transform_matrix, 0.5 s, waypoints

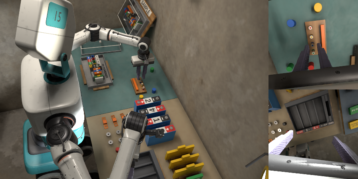R 289 -330 267, 0 0 -100, -42 -91 0, 128. L 541 273 71, -1 0 -100, -100 -1 1, 25. Base. Camera 114 -748 1187, 24 62 -75, 95 -30 6
right matrix: 0.906 -0.422 -0.001 0.289 -0.422 -0.906 -0.001 -0.330 0.000 0.001 -1.000 0.267; gripper: 0.128
left matrix: 0.007 -1.000 -0.007 0.541 -1.000 -0.007 0.000 0.273 0.000 0.007 -1.000 0.071; gripper: 0.025
base: 0.000 0.000 0.000

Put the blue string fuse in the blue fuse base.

right matrix: 0.906 -0.422 -0.001 0.289 -0.422 -0.906 -0.001 -0.330 -0.001 0.001 -1.000 0.267
left matrix: -0.029 -1.000 0.006 0.543 -1.000 0.029 -0.002 0.272 0.002 -0.006 -1.000 0.041
